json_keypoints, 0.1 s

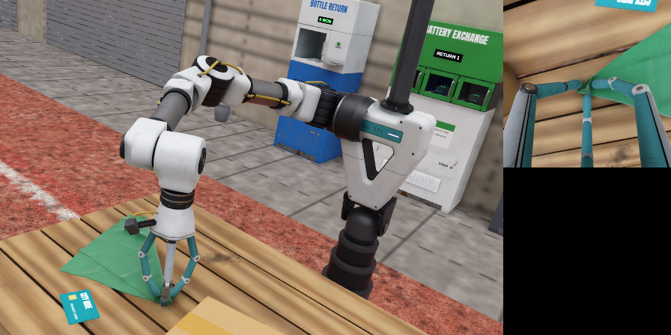R 703 -122 18, 0 0 -100, -71 -71 0, 20, tips 0 -17 199, 14 8 199, -14 8 199. Base. Camera 1228 371 589, -78 -52 -36, -60 78 17
{"arm": {"points": [702.2, -122.0, 138.1, 716.8, -107.9, 18.1, 688.3, -136.2, 18.1], "thumb": [0.0, -17.1, 199.2], "index": [14.0, 7.9, 199.3], "middle": [-14.0, 8.1, 198.9]}, "base": [0.0, 0.0, 0.000]}

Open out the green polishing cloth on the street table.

{"arm": {"points": [702.2, -121.9, 138.2, 717.5, -107.1, 18.2, 687.5, -136.9, 18.2], "thumb": [0.0, -17.6, 199.3], "index": [14.9, 8.9, 199.6], "middle": [-15.8, 8.8, 199.8]}, "base": [0.0, -0.1, 0.000]}
